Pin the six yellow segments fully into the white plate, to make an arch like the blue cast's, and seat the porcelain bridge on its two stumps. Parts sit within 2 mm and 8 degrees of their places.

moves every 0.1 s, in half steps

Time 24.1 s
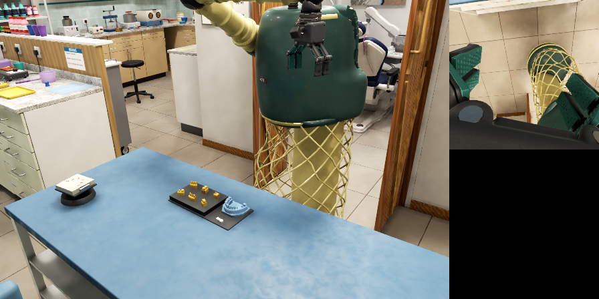C525 R565559521500600500454500589112e478501603

hold
B500500503
B500500512
B500500525
R503500499 B500500538
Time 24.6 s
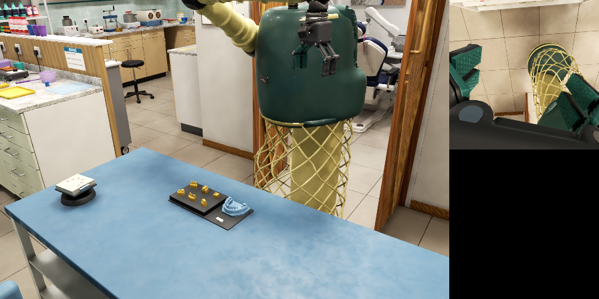C525 R572558520500600500450500587112e480501599

B500500549
R503500499 B500500558
R503500499 B500500565
B500500571
B500500576
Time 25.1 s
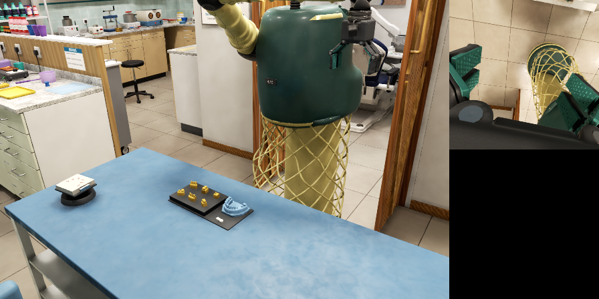C525 R604559520500600500431500572112e495501576

R502500501 B500500578
B500500577
B500500573
B500500568
B500500562
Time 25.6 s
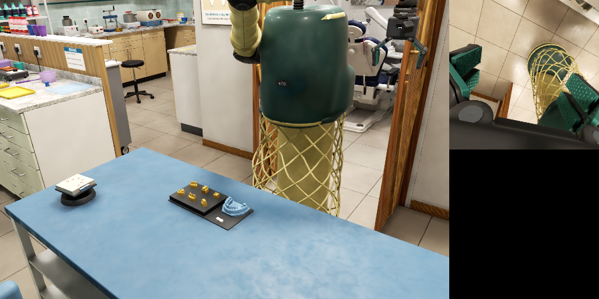C525 R640559529500600500414500551112e520501553

B500500553
B500500543
B500500531
R496498500 B500500519
hold
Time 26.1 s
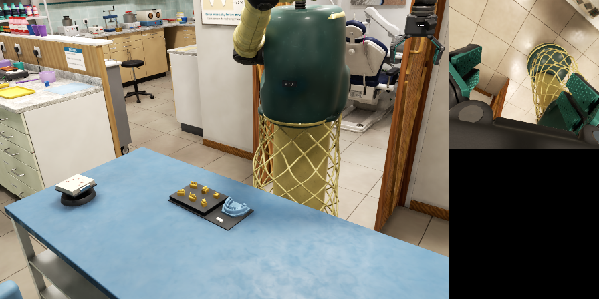C525 R655558536500600500408500540112e535501545

R496500498
hold
hold
hold
R482504495500506500497
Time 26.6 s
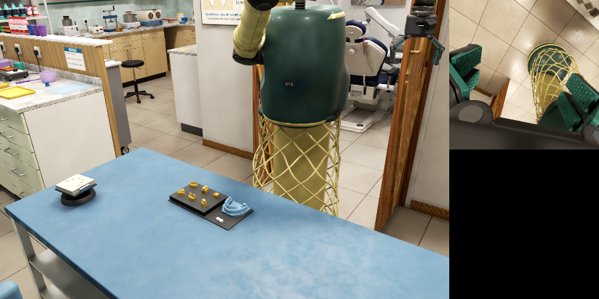C525 R654559536500600500409500540112e535501544

R458510489500514500490
R429518481497526501500
R408524474497538501491
R392526473498554504500
R383530472498566504492
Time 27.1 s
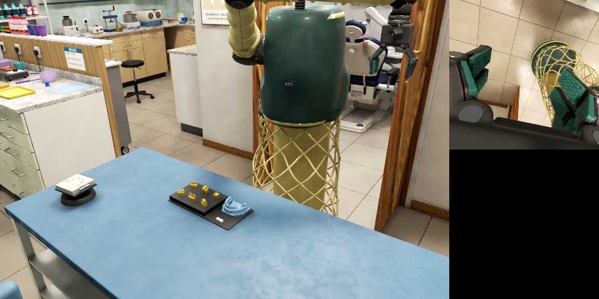C525 R632565529498600498429500570091e517499546

R382530474497576505500
R382530474497584505492
R384532475498592508500
R388532477500596509493
R397530477501598507500
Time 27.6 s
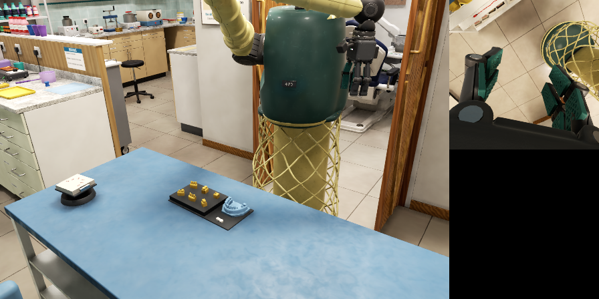C525 R601574522492600500505500600071e495491556

R403528478503600508494
R407528478503600508500
R414528479503598506494
R416528478506598506500
R420528476506598506494
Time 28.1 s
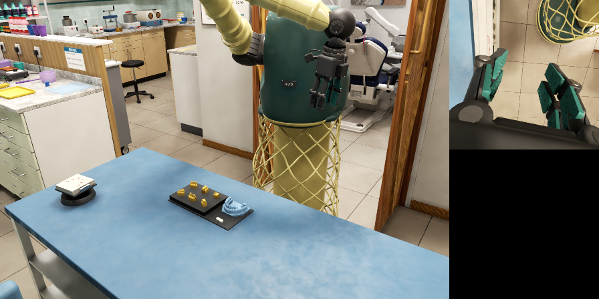C525 R577582515492599513583499555054e484486565

R421528474507598504500
R422528472505598503494
R421530470506598501500
R421530470507598499493e465494527
R418532466507598499500
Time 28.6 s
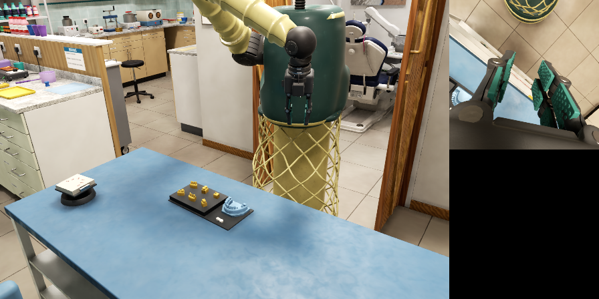C525 R555591507508598521594500466037e474484571

R418534463505598498494
R414536461505598496500
R408536460503598495493e451508533
R402540459503598495500e435526533
R400544458503598495500e431532532
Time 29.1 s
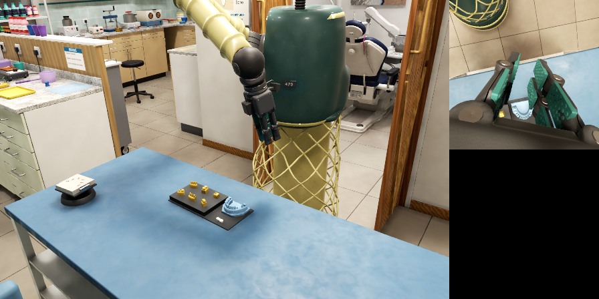C525 R531601495527596509529500404024e461487579

R396550457500594496500e448522529
R395552458498588495500e451524528
R398558462498580495500e459526521
R398562462497572496500e477518508
R409568466496560498500
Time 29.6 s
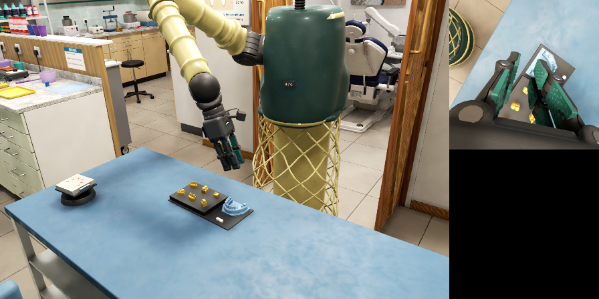C525 R503617483530594486455501411024e449495584

R428568473496546500500
R454558485497530501500
R477544492497518501500
R493524496499508502500
R500508500499502502500
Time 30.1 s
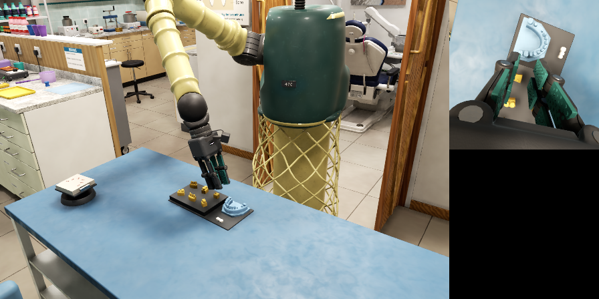C525 R494629480527594479437501422024e448498581

R505498498
hold
hold
hold
R506506501
R509516500
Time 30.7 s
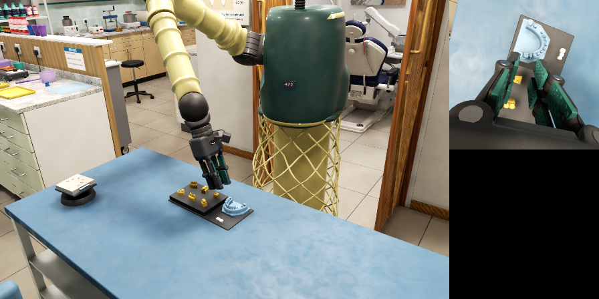C525 R495629480527594478437500422024e449498580

R506528501
R503534499
R500532500
R500524500
R499514502
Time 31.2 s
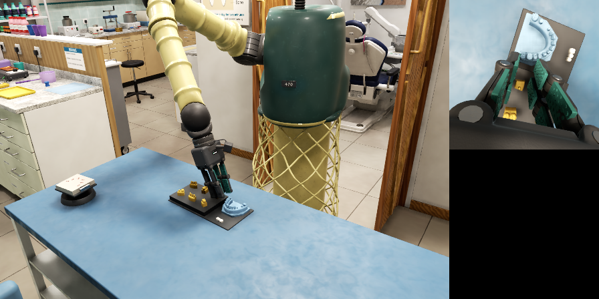C525 R496637480527594478437500422024e450502577

R502506501500500500486
hold
R500500500
hold
R500496500
R502482501
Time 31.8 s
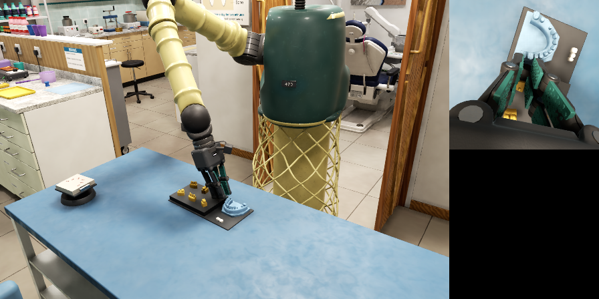C525 R495638480527594478437500422014e449503577

R502462501
R496436503500494500500
R486418504502482501500
R458420512502458501500
R427434518501434498500
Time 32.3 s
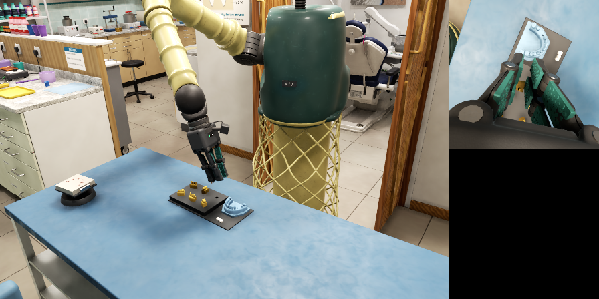C525 R492621481529594483450499413014e443499586

R408464524501418498500e421572547
R402490527501408498500e442574524
R407500526502404501500
R411502528502402501500
R412502526502400501500
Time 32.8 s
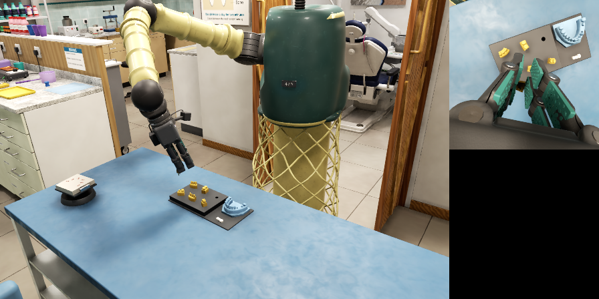C525 R466616488533594510531500405014e429517592

R413502524500398500500
R416502521499398502500
R418502522501400503500
R422500520501400503500
R421500517501398503500
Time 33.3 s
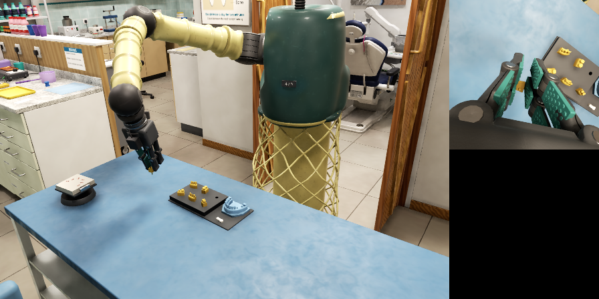C525 R443616493512594532595499468014e428524589

R417502515501398503500
R416502514501400503500
R417500512499400502500
R417498511499398502500
R416500510499398502500
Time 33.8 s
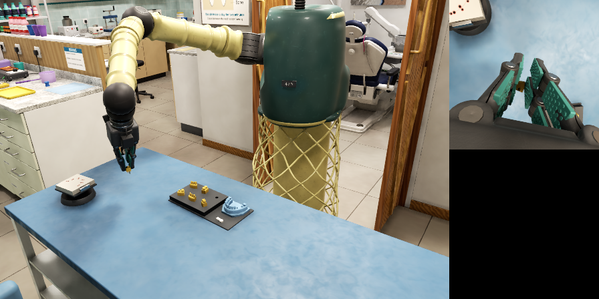C525 R420616496482594528582499557014e424524594

R416500510499400502500
R411500510499400502500
R409500511499400502500
R406500511499404502500
R406500511497408501500
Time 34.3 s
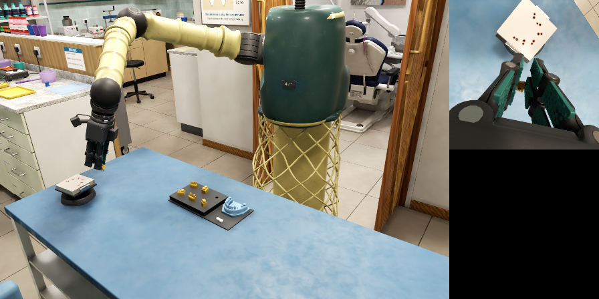C525 R396616498466594503505499600014e415526611

R406504511497418501500
R403506512499428502500
R417510512499446502500
R442516512499468502500
R469512508499486502500
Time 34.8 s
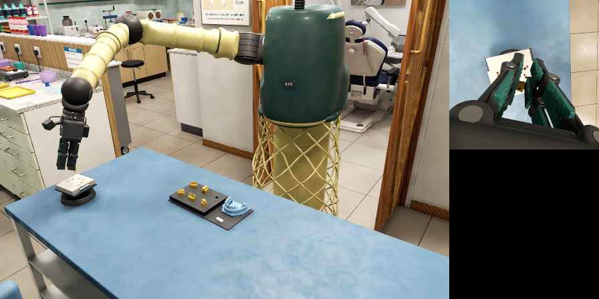C525 R373619501471594484451500587014e408533625

R490504502499494502500
hold
hold
hold
R502500496
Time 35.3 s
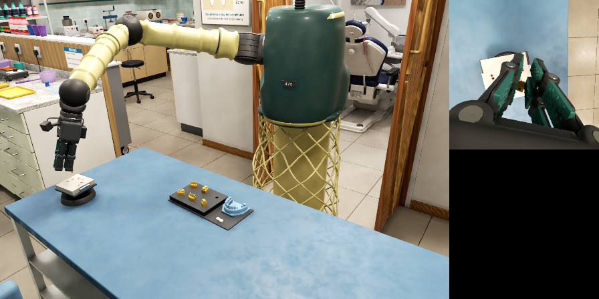C525 R371619501471594483449500586014e408533626

R504500497
R505498498
hold
hold
hold
R496500503
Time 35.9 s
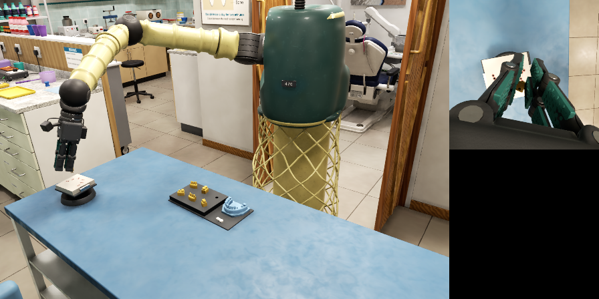C525 R372619501471594483449500586014e408533625

R494504503502498501500
R494512503
R499520502
R502520501
R503516499
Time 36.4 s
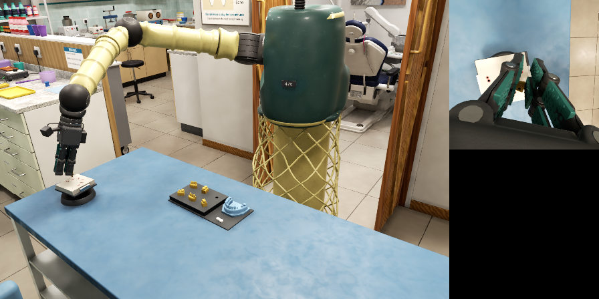C525 R371624501470594483448499585014e408535625

R503512499
R504508500
R504508502
R502510501
R502514501
